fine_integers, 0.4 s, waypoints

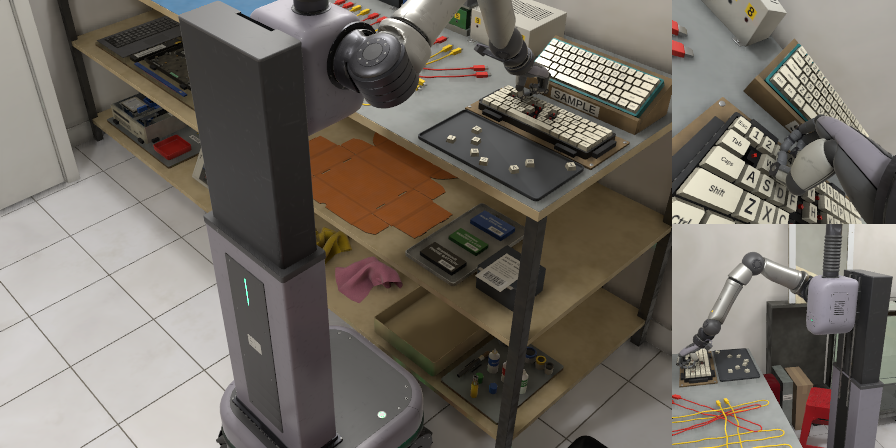R 595 -90 25, 2 0 -100, 98 -20 2, 0, tips 14 33 88, 16 46 88, 5 37 62, -8 34 55. Base. Camera -784 -1043 976, 50 60 -62, 75 -66 -4
59492,-8971,2514,24286,19794,249,0,1439,3278,8765,1598,4634,8849,537,3660,6182,-821,3392,5523,0,0,0

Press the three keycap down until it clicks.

59195,-8942,1755,24292,19941,-84,0,1436,2982,8986,1504,4967,9073,538,3664,5933,-821,3391,5333,16,-12,9
